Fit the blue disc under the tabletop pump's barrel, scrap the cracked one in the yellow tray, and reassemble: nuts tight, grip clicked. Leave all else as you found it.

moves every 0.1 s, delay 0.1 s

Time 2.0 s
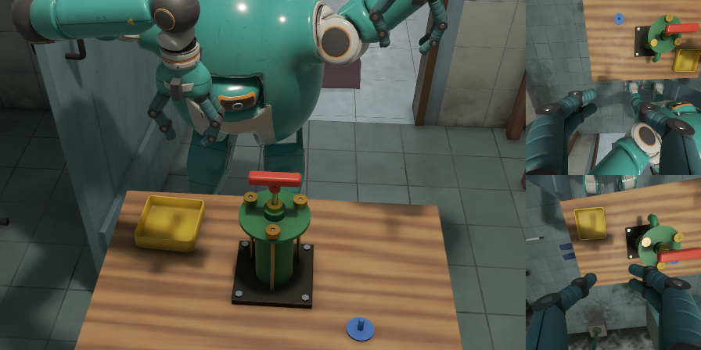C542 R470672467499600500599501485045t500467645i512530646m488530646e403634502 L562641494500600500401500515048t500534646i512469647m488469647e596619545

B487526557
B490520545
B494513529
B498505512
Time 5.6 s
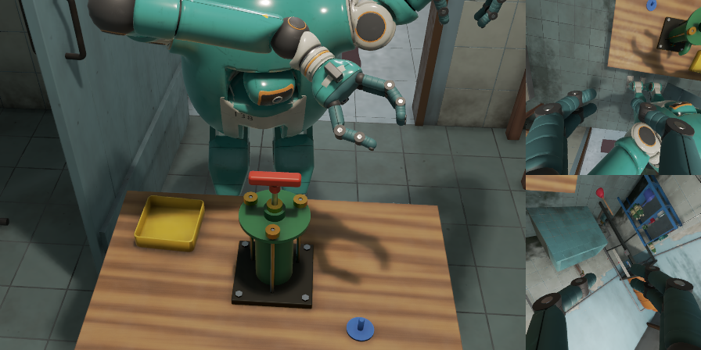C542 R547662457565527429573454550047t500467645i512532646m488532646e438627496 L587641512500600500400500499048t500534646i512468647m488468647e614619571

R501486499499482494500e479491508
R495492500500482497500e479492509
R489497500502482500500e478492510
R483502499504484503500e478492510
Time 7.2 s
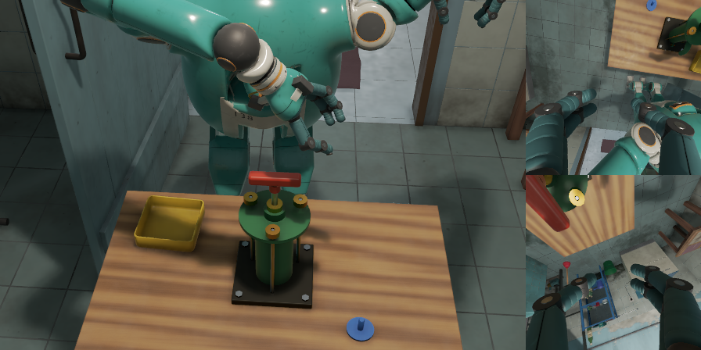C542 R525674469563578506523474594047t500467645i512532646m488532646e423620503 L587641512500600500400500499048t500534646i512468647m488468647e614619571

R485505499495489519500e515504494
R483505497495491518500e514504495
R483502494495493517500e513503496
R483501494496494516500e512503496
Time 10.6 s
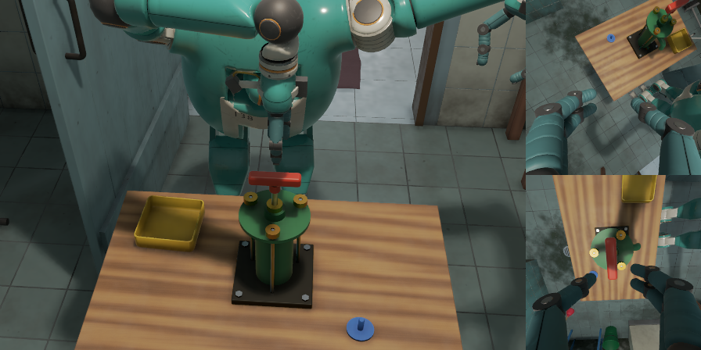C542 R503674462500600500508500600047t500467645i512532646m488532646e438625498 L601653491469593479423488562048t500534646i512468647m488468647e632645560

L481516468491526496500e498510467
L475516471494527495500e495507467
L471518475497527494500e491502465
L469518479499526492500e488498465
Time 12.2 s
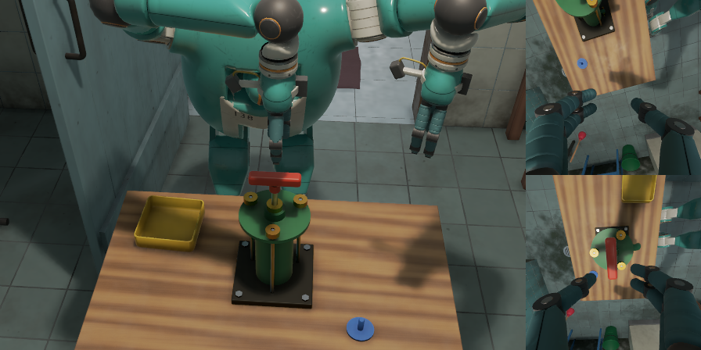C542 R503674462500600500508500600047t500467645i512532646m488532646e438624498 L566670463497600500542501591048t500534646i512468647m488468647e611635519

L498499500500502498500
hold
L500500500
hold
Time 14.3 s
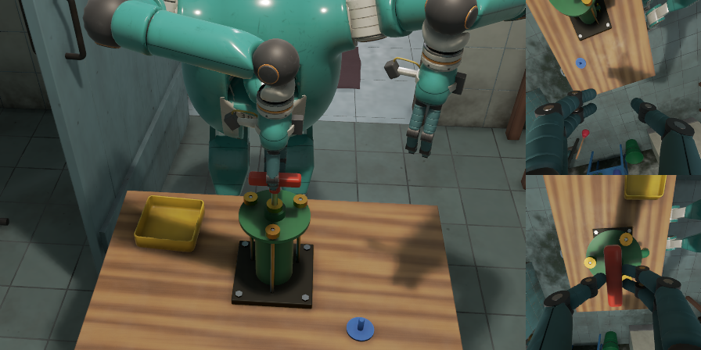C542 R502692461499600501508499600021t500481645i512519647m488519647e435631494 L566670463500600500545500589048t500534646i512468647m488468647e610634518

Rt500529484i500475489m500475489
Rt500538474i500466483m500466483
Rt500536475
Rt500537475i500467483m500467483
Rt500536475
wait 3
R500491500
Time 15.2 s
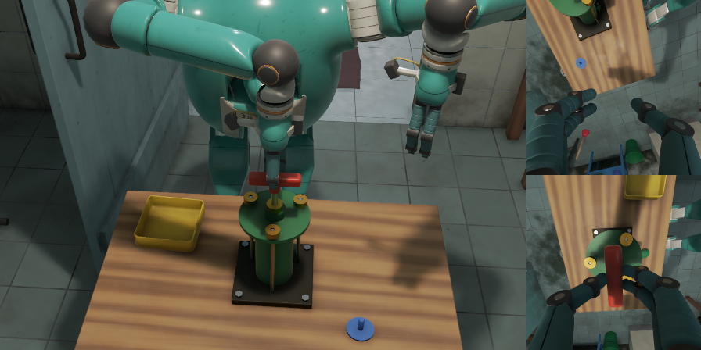C542 R502692461499600501508499600015t500485644i512517646m488517646e435632493 L566670463500600500545500589048t500534646i512468647m488468647e610634518

R500482500
R500474500
R500470500
R500467500
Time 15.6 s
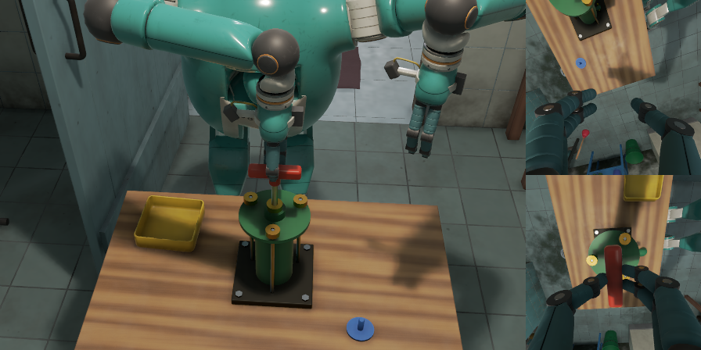C542 R502686461500600501508499600015t500485644i512517646m488517646e436629495 L566670463500600500545500589048t500534646i512468647m488468647e610634518

R500467500
R500468500
R500469501e508487509
R501470501e508487510
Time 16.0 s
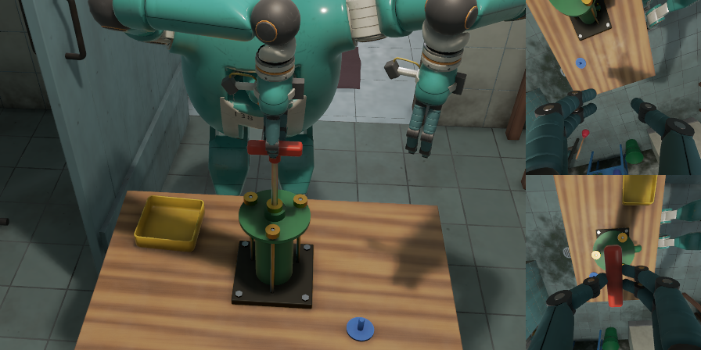C542 R502674461500600501508499600015t500485644i512517646m488517646e438625497 L566670463500600500545500589048t500534646i512468647m488468647e610634518

R500471500
R500484500
hold
hold
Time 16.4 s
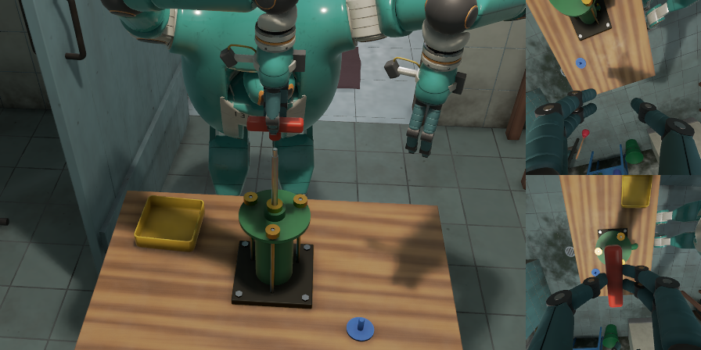C542 R502661461500600501508500600015t500485643i512518646m488518646e442621500 L566670463500600500545500589048t500534646i512468647m488468647e610634518

hold
R487501500 L487499500500502500500t500496500i500505500m500505500
R473504501 L473499500500503500500t500495500i500506500m500506500
R463514501 L460499499500505500500t500495500e480492486
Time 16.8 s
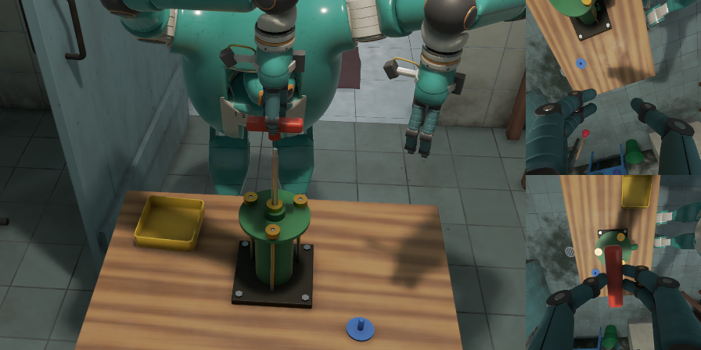C542 R500661461499600500508500600015t500485643i512518646m488518646e440621500 L564670463500600500546500589047t500533646i512469647m488469647e609634517

R460527501 L453499498500506500500t500496499i500503499m500503499e474490483
R459538501 L446498499500507500500t500487496i500510497m500510497e468491480
R459545501 L442498499500507501500t500496499i500503499m500503499e463491479
R460549501 L440498499500507501500t500502501i500498501m500498501
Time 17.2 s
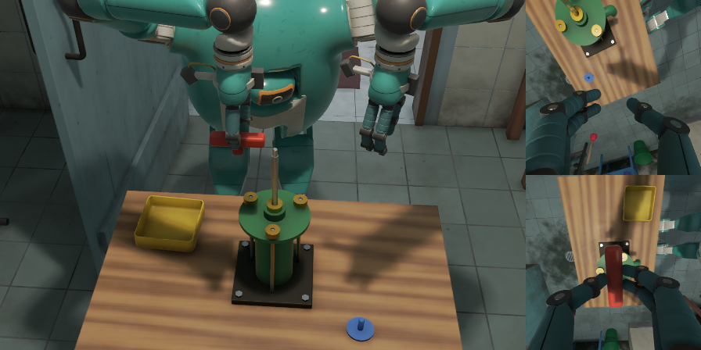C542 R484672461500600500508500600015t500485643i512518646m488518646e422624501 L544669463500600500554500584032t500525644i512476646m488476646e598631510

R460548501 L439498499500508500500t500505502
R461550501 L441498499500508500500
R463551501 L445498498499507501500e455495487
R467553501e471520507 L453498499499506501500
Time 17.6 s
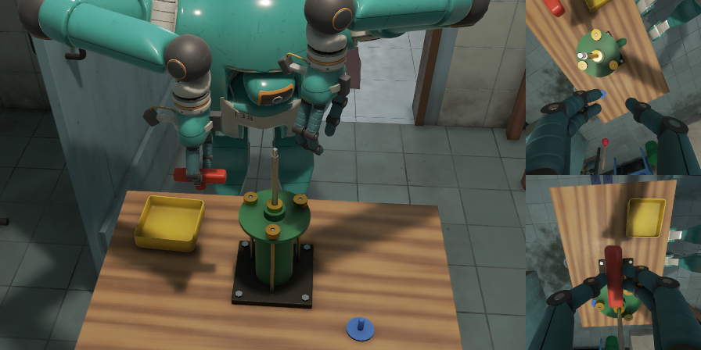C542 R467693462500600500508500600015t500485643i512518646m488518646e404633502 L519668462500600501563499578034t500526645i512475647m488475647e579628501

R470554501e476519506 L461499499500505500500
R473555500e481521503 L471499499500504500500
R475557500500501500500e483523502 L480500500
R476557500e486523501 L490500500500501501500
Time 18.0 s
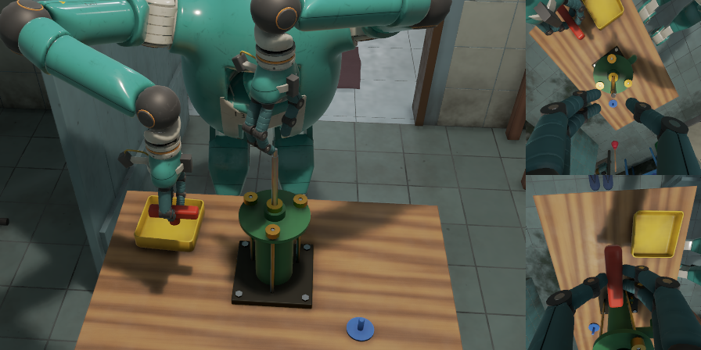C542 R455713463500600501508499600015t500485643i512518646m488518646e394642504 L503668462500600500568499573034t500526645i512475647m488475647e564627499

R477555501499500500500e488521501
R482549501
R488541500
R494532500
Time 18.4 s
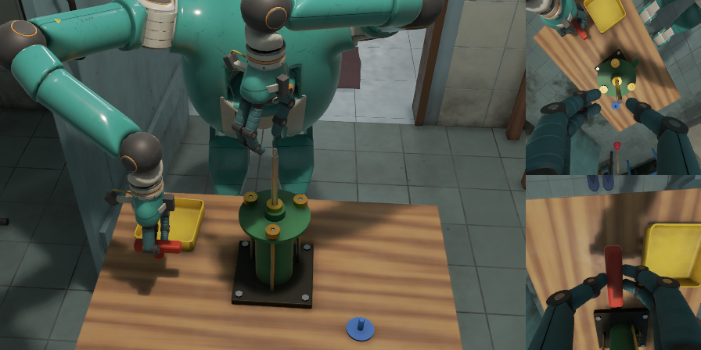C542 R444740463500600500509500600015t500485643i512518646m488518646e389652504 L499667462500600500569500572034t500526645i512475647m488475647e562627498

R498524499
R500518500
R500514500
R501508500
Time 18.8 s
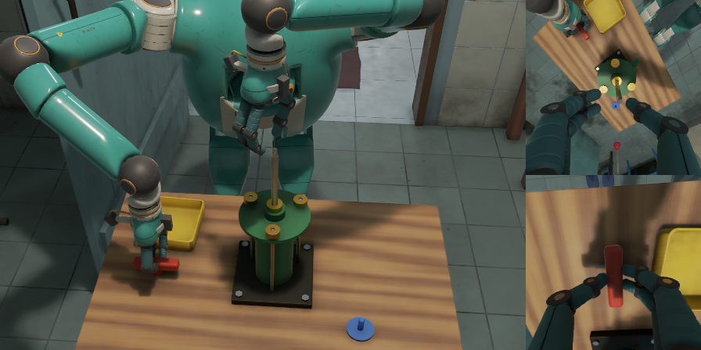C542 R442751463500600500509500600015t500485643i512518646m488518646e390657502 L499668462500600500569500572034t500526645i512475647m488475647e562627498

hold
hold
hold
hold
L497504492
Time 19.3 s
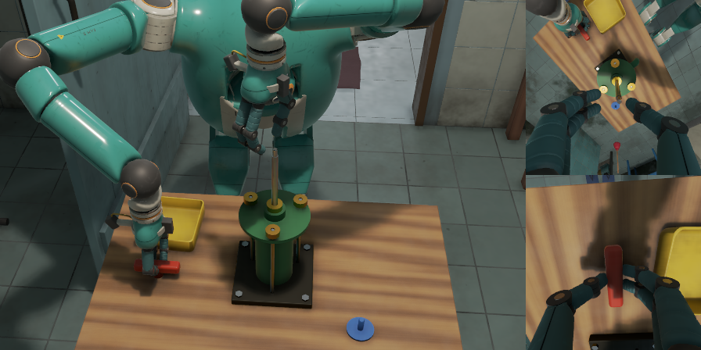C542 R442753463500600500509500600015t500485643i512518646m488518646e390658501 L499668462500600500569500572034t500526645i512475647m488475647e562627498

L495508486
L495511488
L498512494
L500515499
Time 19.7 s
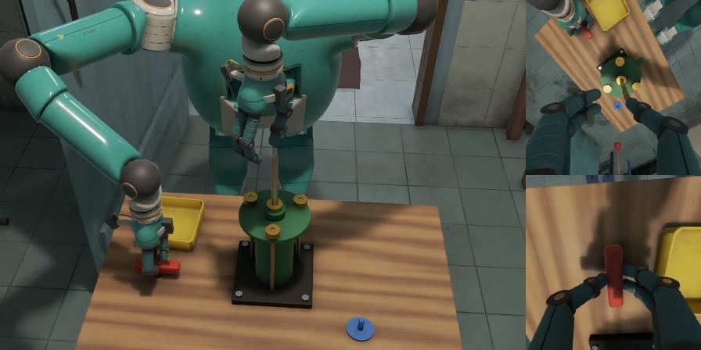C542 R442753463500600500509500600015t500485643i512518646m488518646e390658501 L498670459500600500569500572034t500526645i512475647m488475647e559629497

L500523499
L500535498
L500545497500500500500t500505503
L501549497t500508504
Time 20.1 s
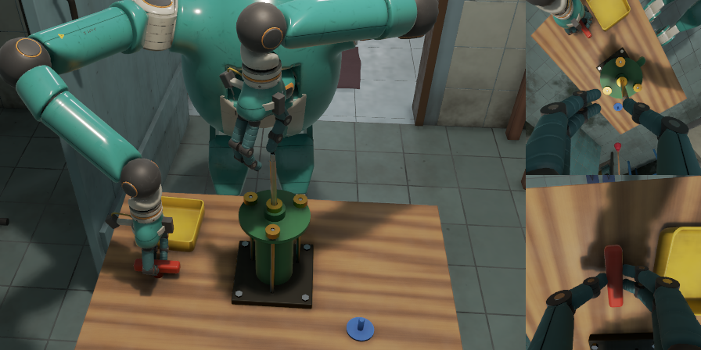C542 R442753463500600499508501600015t500485643i512518646m488518646e390658501 L497675459500600500569500572029t500521642i512475647m488475647e560631496

L501549498t500510505
L501544498t500511506
L501538497t500511506e509512496
L501527498t500511505
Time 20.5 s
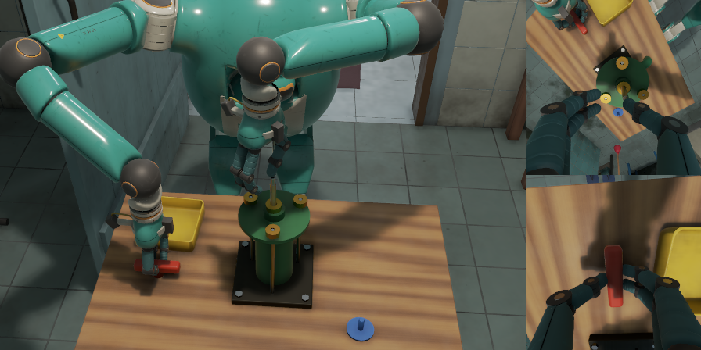C542 R442753463500600499508501600015t500485643i512518646m488518646e390658501 L497689458501600501569499572031t500522643i512475647m488475647e562637493

Lt500510504
hold
Lt500509503
hold
L501517499
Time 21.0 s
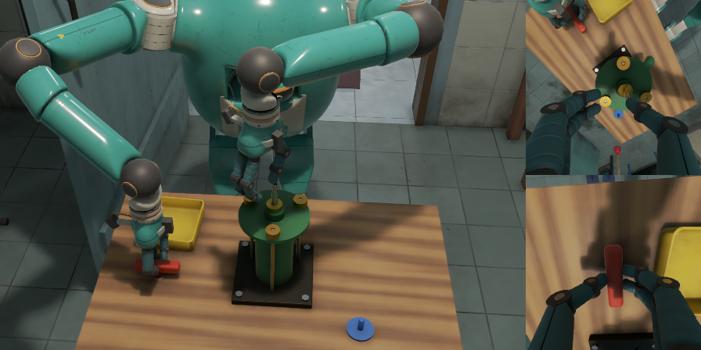C542 R442753463500600500509500600015t500485643i512518646m488518646e390658501 L497691458501600501569499572035t500526645i512475647m488475647e562638493

L501518499
L501519499499500501500
hold
L501520499
hold
Lt500509503
hold
R500501498
hold
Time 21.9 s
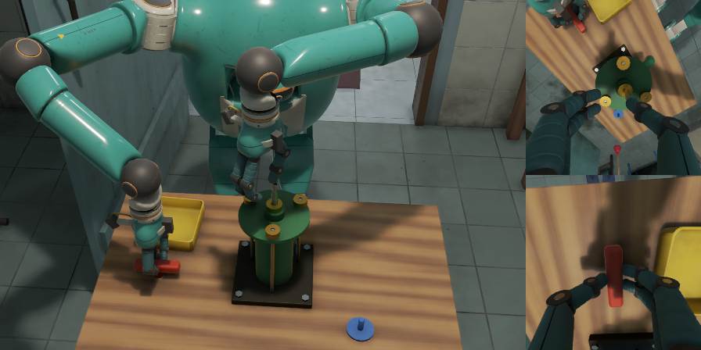C542 R442753463500600499508501600015t500485643i512518646m488518646e390658501 L497691458501600501569499572035t500526645i512475647m488475647e562638493

hold
R500501499 Lt500508503
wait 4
Rt500534478i500468483m500468483 L501517499t500507503
Rt500518492i500483494m500483494 L501505498
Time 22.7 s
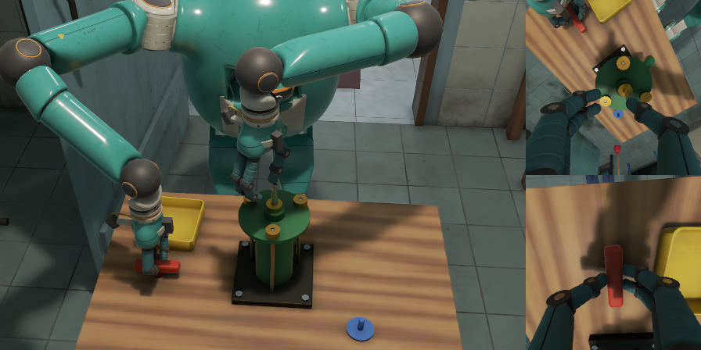C542 R442753463500600500509500600015t500485643i512518646m488518646e390658501 L497692458502600501569499572035t500526645i512475647m488475647e562638493

Rt500499500i500500501m500500501 L500493501499501502500
Rt500499500i500501500m500501500 L494485514498507503500
Rt500498500i500503500m500503500 L487485527498513504500t500498499
Rt500498499i500504499m500504499 L486511529498518503500t500495498
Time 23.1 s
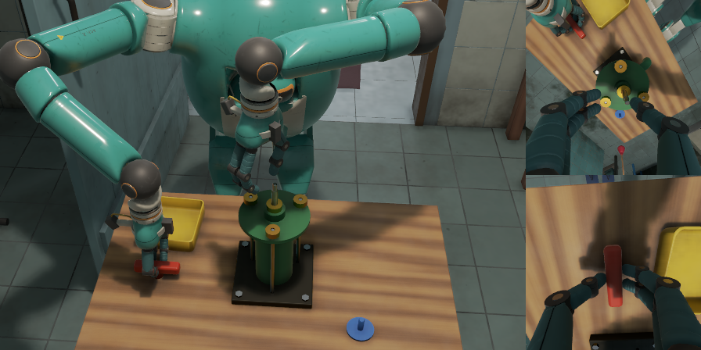C542 R442753463500600500509500600020t500482644i512519646m488519647e390658501 L495688462499600500574501567041t500533648i512475647m488475647e563636493

Rt500493500i500507500m500507500 L489539523498520503500t500495498e509513495
Rt500492501 L494549514499516502500t500497499
R500499499 L498542507499509501500
R500490501t500496501 L499532503500504501500
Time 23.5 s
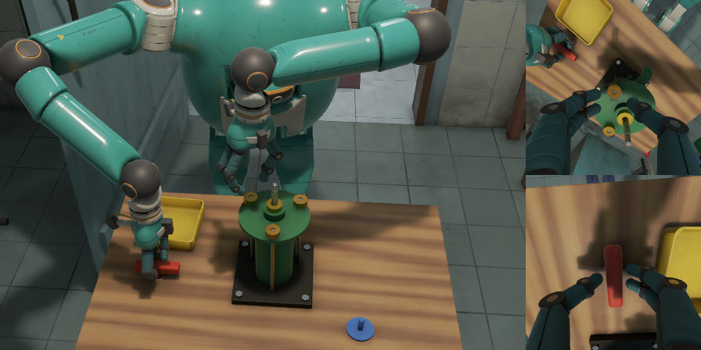C542 R442753463500600500509500600031t500477644i512525646m488525646e390658501 L492700470496600498587505549036t500528646i512475647m488475647e566640492

R499478501t500498501 L499522501
R499466500500502500500 L500512500
R499457499500505500500 L500505500
R498449498500509500500
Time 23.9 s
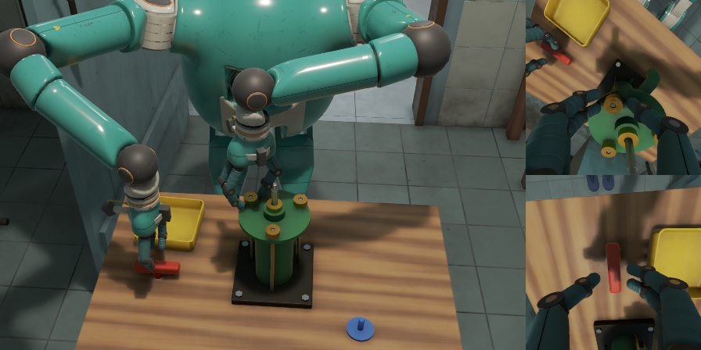C542 R442742463500600500511500599037t500473645i512526646m488526646e388654504 L491710471495600498589505546035t500527646i512475647m488475647e566645490

R497445498501511500500e497476512
R497443497501512500500
R497443497500513500500
R497443497500513500500
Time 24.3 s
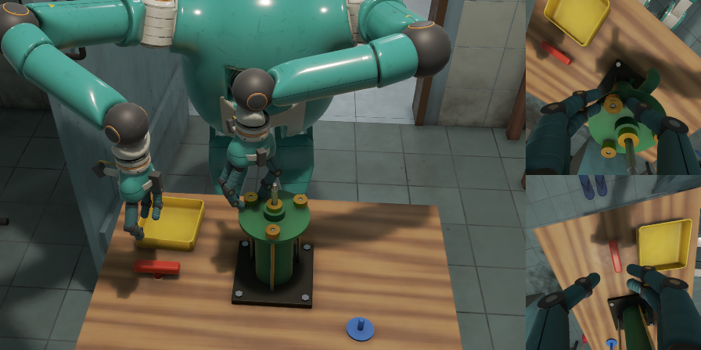C542 R441721462500600500524500597037t500473645i512526646m488526646e386645509 L491710470495600498589505546035t500527646i512475647m488475647e566645490

R497444497501512500500
R498450497501510500500
R498457497500509500500e506484504
R499466498500508500500
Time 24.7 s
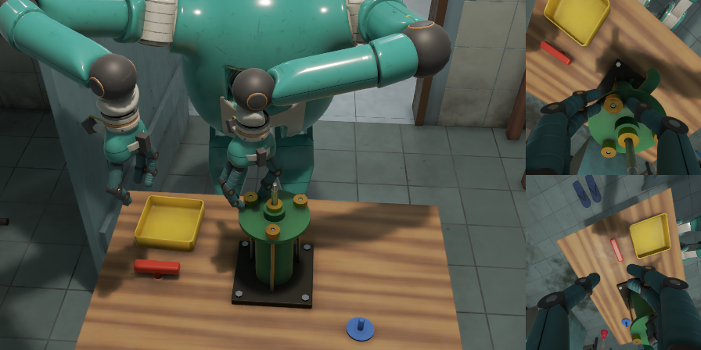C542 R440695460500600500543500590037t500473645i512526646m488526646e387638513 L491710470495600498589505546035t500527646i512475647m488475647e566645490

R499474498500506500500
R499486499
hold
hold
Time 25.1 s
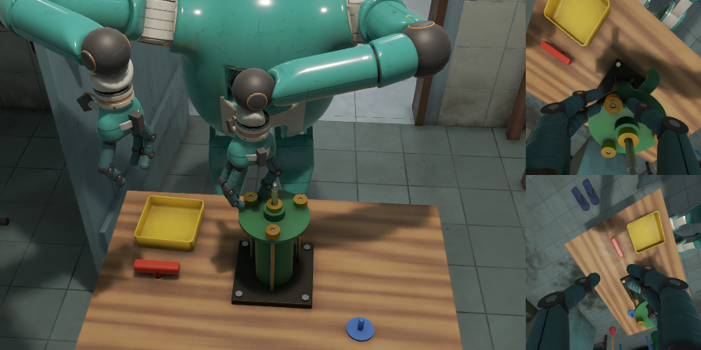C542 R439686460500600500549500587037t500473645i512526646m488526646e388634514 L491710470495600498589505546035t500527646i512475647m488475647e566645490

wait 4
R500501499
hold
hold
hold
L501501500
L501502499
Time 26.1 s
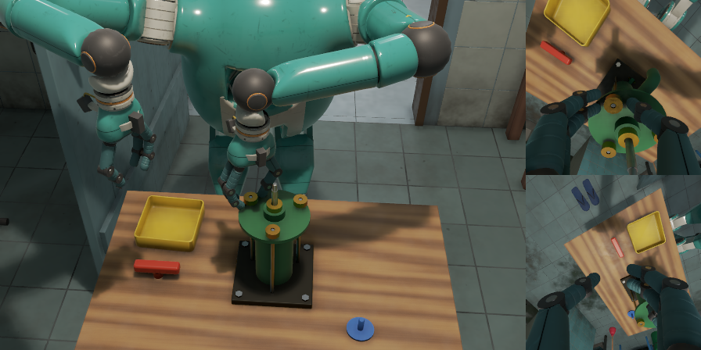C542 R439686460500600500549500587037t500473645i512526646m488526646e388634514 L491710470495600498589505546035t500527646i512475647m488475647e566645490

L501502499
L500500500
L500500500
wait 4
L502498499497500505500t500495500i500505500m500505500
L504497500494500510500t500488500i500512500m500512500
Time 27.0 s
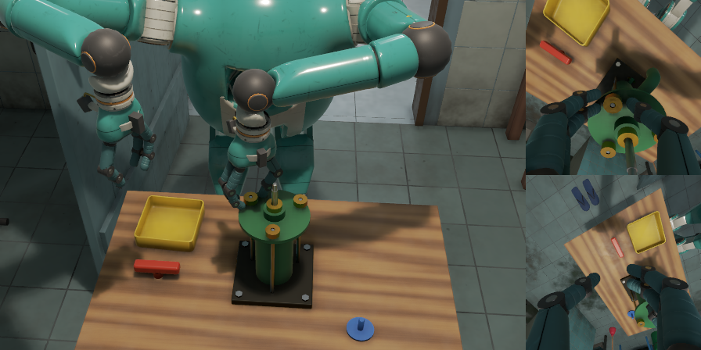C542 R439686460500600500549500587037t500473645i512526646m488526646e388634514 L492710470495600498589505546035t500527646i512475647m488475647e566645490

L503498500496499508500t500488500i500512500m500512500
Lt500494498i500505498m500505498
Lt500483491i500515493m500513494
L500501500500499500500t500472484i500523489m500521490
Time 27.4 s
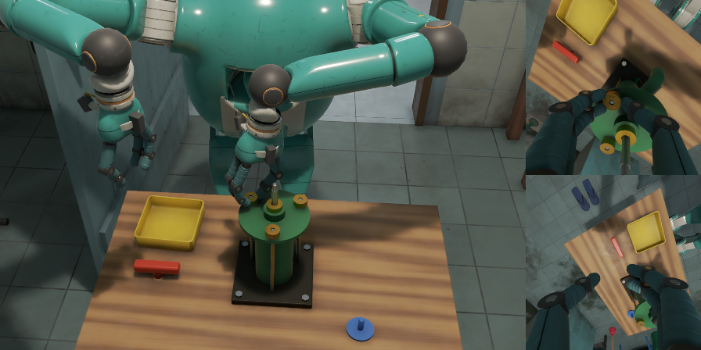C542 R439686460500600500549500587037t500473645i512526646m488526646e388634514 L492709470486599492587516546019t500518646i512482648m488483647e573646491

L500500501500497500500t500472484i500523490
L500499500500494500500t500471484i500524489m500522490
L499499501500485500500t500472485
L499500501500473500500
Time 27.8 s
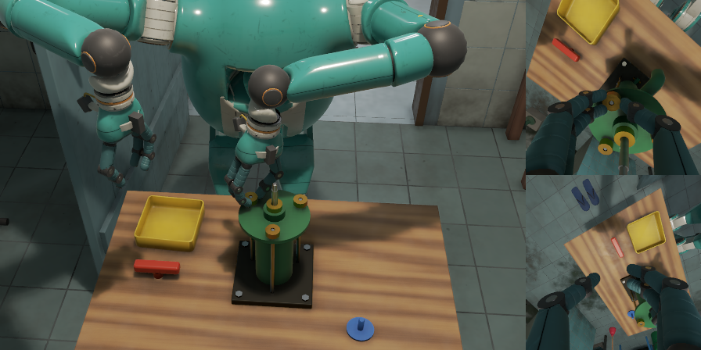C542 R439686460500600500549500587037t500473645i512526646m488526646e388634514 L492710470486599492585516550015t500516644i512483646m488485646e573646491

L498500501500459500500e489486503
L498499501500448500500
L498499501500443500500t500470483i500525488m500523489
L497499500500442500500t500467480i500529486m500527487e478486503
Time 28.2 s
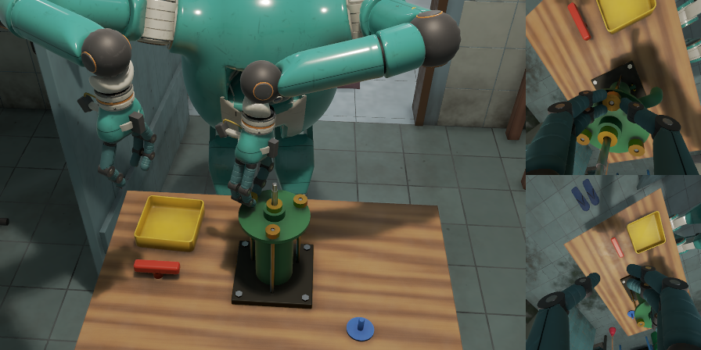C542 R439686460500600500549500587037t500473645i512526646m488526646e388634514 L492710470493599486546516588015t500516644i512483646m488485646e569641492

L497499500500442500500t500464476i500531484m500529485
L497499499499441500500t500462475i500532483m500531484
L498499498499441500500e476491503
L498499498500441500500
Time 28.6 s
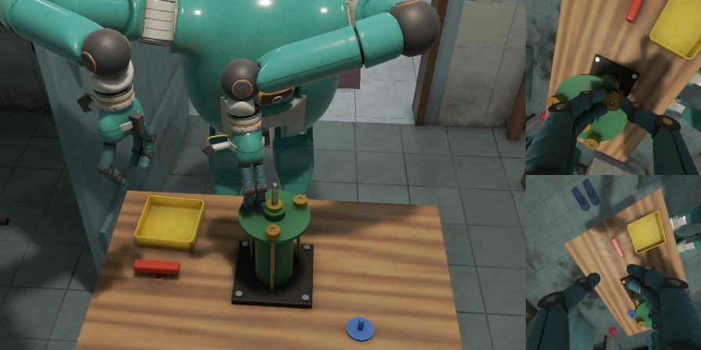C542 R439686460500600500549500587037t500473645i512526646m488526646e388634514 L491710471506599485464516592014t500516644i512484646m488485645e559636493

L499499497500442500500
L499500497500442500500e483496503
L500500497499441500500
L501499497499441500500
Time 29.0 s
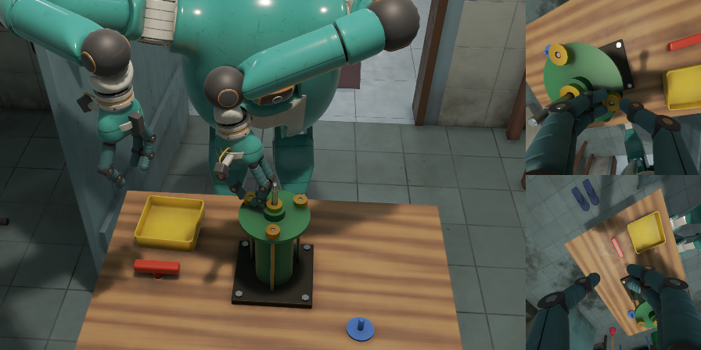C542 R439686460500600500549500587037t500473645i512526646m488526646e388634514 L491710470515599495407516533014t500516644i512484646m488485646e551634494

L501499497500442500500
L502500497500442500500e496496502
L502500497500441500500
L503499498500442499500
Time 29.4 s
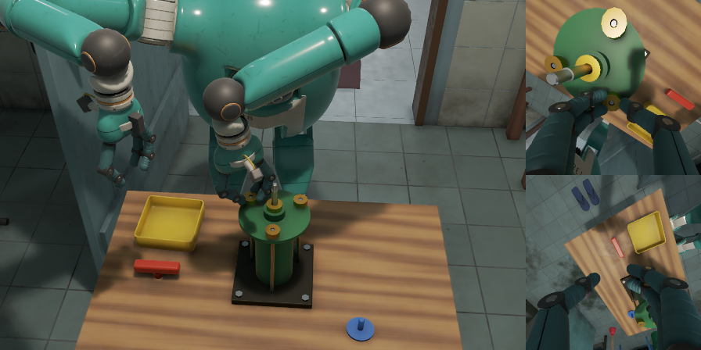C542 R439686460500600500549500587037t500473645i512526646m488526646e388634514 L491710470513599509415516450014t500515644i512484646m488485646e548633495

L503499498500442500500
L503500499500442500500e508488506
L504499500500442500500
L503499500500446499500
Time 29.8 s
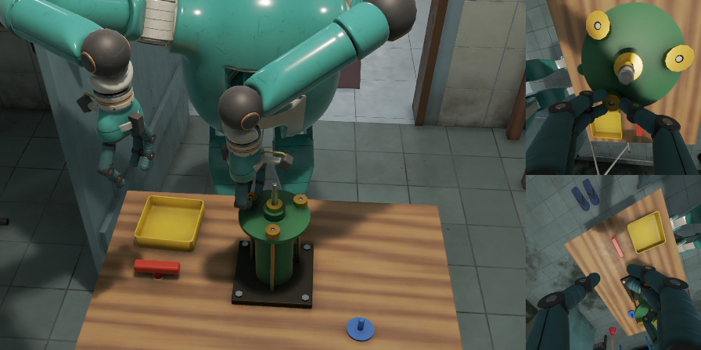C542 R439686460500600500549500587037t500473645i512526646m488526646e388634514 L491710469504599516472516406014t500515644i512484646m488485646e551630497

L503500500500466499500
L502499500500487500500
Lt500466479i500529485m500528485
L501500500t500463475i500532483m500531483
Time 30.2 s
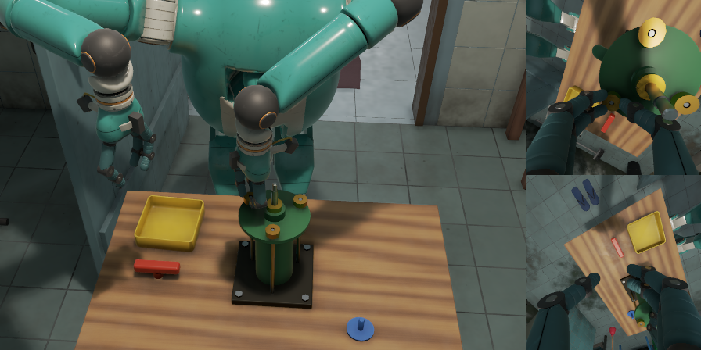C542 R439686460500600500549500587037t500473645i512526646m488526646e388634514 L492709469494599515532516407014t500515644i512484646m488485646e553626499

Lt500471483i500525488m500525488
L501499499t500489496i500509497m500509497
L502499498t500501500i500499500m500499500
Lt500502500i500498500m500498500
L502499499t500503500i500498500m500498500
Lt500504500i500498500m500498500
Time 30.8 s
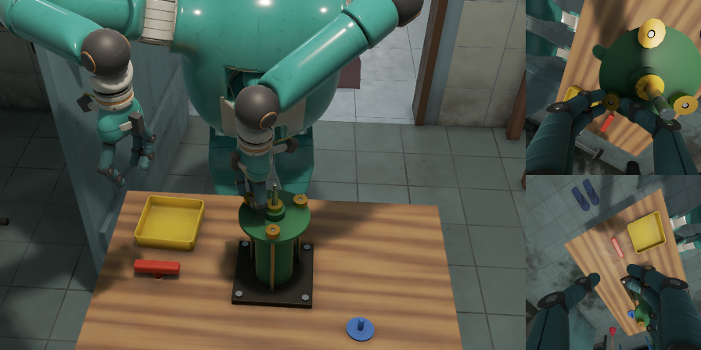C542 R439686460500600500549500587037t500473645i512526646m488526646e388634514 L492709469494599516533517407018t500517644i512481647m488482646e553626499

Lt500505501i500497500m500496500
Lt500505501i500497500m500496500
L500500500500501500500m500496500
L500500500500503500500m500498500
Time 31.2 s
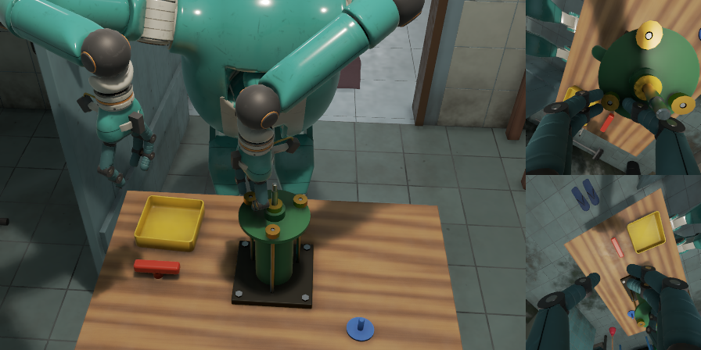C542 R439686460500600500549500587037t500473645i512526646m488526646e388634514 L492709469494599515533517407028t500522645i512478647m488477647e553626499

L499500500500509500500m500500499
L498500500500528500500t500501500m500501500
L497500500500546500500
L498500500501555500500e489512494
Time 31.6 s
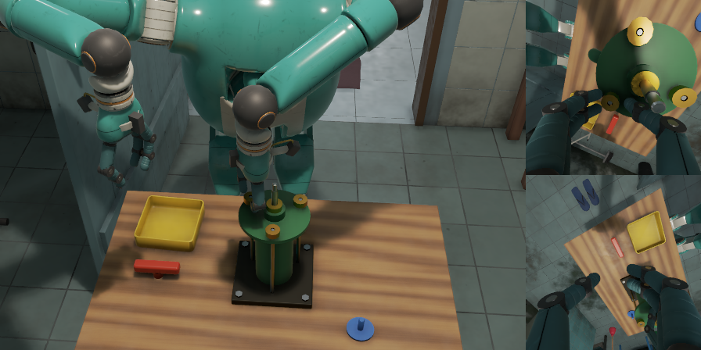C542 R439686460500600500549500587037t500473645i512526646m488526646e388634514 L492709469496599516522516404031t500524645i512477647m488476646e553628498

L498499501501557499500
L497498502501557499500
L497499502501557499500
L498498501501557499500
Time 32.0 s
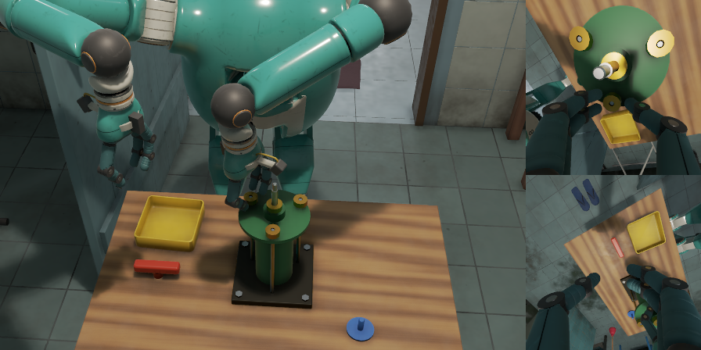C542 R439686460500600500549500587037t500473645i512526646m488526646e388634514 L491709469511598514438518424031t500525645i512477647m488476647e548632495

L499498502502557498500e495501500
L499497503501557497500
L499497503500557497500
L500498503500557498500e510496501
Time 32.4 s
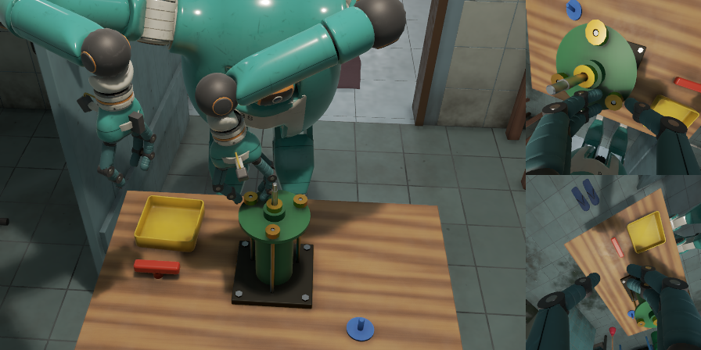C542 R439686460500600500549500587037t500473645i512526646m488526646e388634514 L491708469520598503403521485031t500525645i512477647m488476647e546633495

L501499503500557499500
L502500502500557500500
L502502502501557501500e527502498
L503502501503557501500
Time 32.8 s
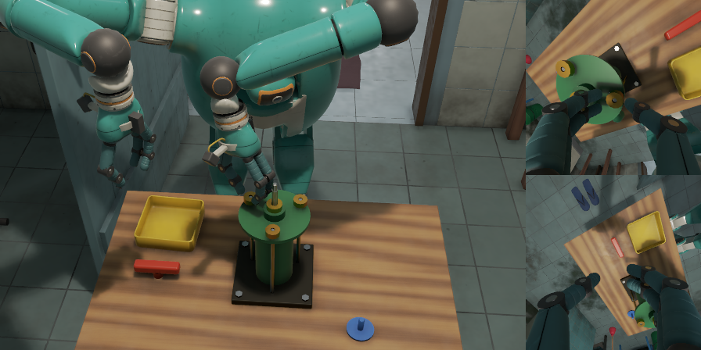C542 R439686460500600500549500587037t500473645i512526646m488526646e388634514 L491707470516597483432523570031t500525645i512477647m488476647e553633495

L503502501503557501500
L503503500503557501500
L503503499503557500500e525514497
L502502499503557499500
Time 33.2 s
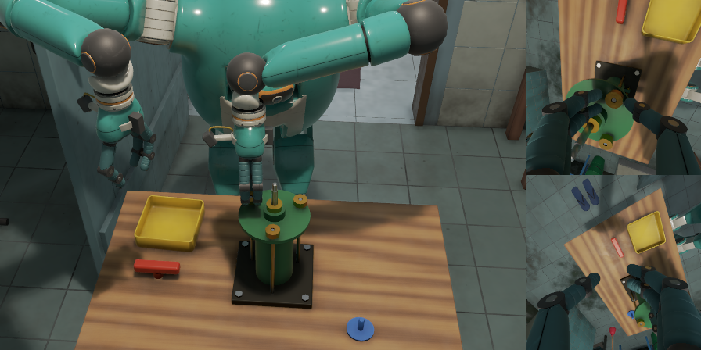C542 R439686460500600500549500587037t500473645i512526646m488526646e388634514 L492708470499598480507520598031t500525645i512477647m488476647e565637493

L501501499502558499500
L502502498501558499500
L502502497500553499500e509514497
L501501499500534500500
